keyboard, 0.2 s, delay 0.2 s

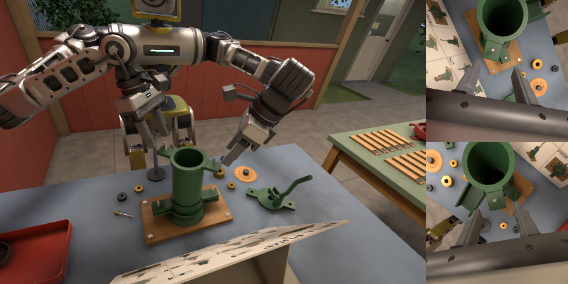R -106 311 432, 35 93 -12, -32 0 -95, 50. L 74 307 388, -38 92 9, 24 0 97, 50. Base. Camera 570, 6 58 81, 99 -11 0

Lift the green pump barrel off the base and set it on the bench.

L> a5 f7 s1
